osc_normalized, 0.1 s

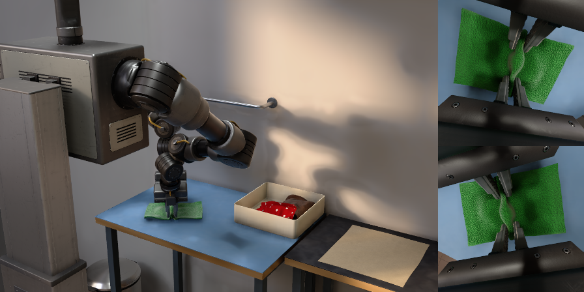R 421 -4 821, 25 19 -95, 61 -79 0, 13. L 480 44 820, -13 -11 -99, -61 79 0, 11. Base. Camera -898 -1089 1640, 79 53 -32, 56 -83 -1

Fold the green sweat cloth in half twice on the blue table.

[-0.003, -0.002, 0.002, 0.002, 0.004, 0.006, 0.85, 0.002, 0.001, 0.000, -0.004, -0.002, 0.001, 0.87, 0.000, 0.000, 0.000]
